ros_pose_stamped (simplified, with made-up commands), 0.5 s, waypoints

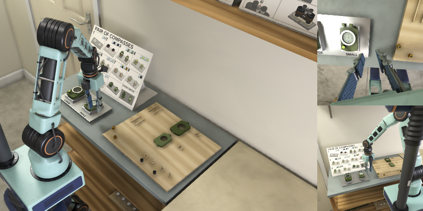R 368 203 97, 1 0 -100, 36 -93 0, 35. Base. Camera -271 -859 1147, 53 54 -65, 72 -69 2
pose: {position: {x: 0.3676, y: 0.2034, z: 0.0974}, orientation: {x: 0.983, y: 0.183, z: 0.003, w: 0.000}}
gripper: {position: 0.0351}
base: {forward: 0.0000, left: 0.0000, turn_left: 0.000}

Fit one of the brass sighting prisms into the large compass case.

pose: {position: {x: 0.3604, y: 0.1022, z: 0.0965}, orientation: {x: 0.885, y: 0.466, z: 0.000, w: 0.005}}
base: {forward: -0.0001, left: -0.0001, turn_left: 0.000}
